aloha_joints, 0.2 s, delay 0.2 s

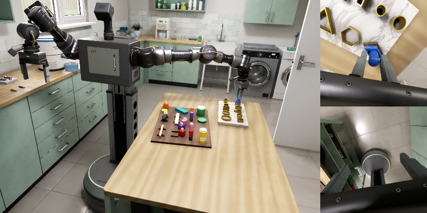R joints 132 -1 -127 67 -75 53 151, 585 -93 324, 0 0 -100, 0 -100 0, 110. L joints 72 116 -136 28 -59 56 126, -202 848 83, 0 0 -100, -93 -36 0, 29. Torso joints 728. Base. Camera 1441 753 665, -88 -25 -40, -29 96 3
[1.264, 2.031, -2.365, 0.491, -1.024, 0.978, 2.202, 0.26, 2.302, -0.024, -2.219, 1.164, -1.304, 0.922, 2.636, 1.00, 0.728, 0.000, 0.000, 0.000]

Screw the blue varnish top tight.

[1.292, 2.017, -2.396, 0.450, -1.049, 0.995, 2.360, 0.17, 2.303, -0.024, -2.218, 1.165, -1.304, 0.921, 2.637, 1.00, 0.728, 0.000, 0.000, 0.000]
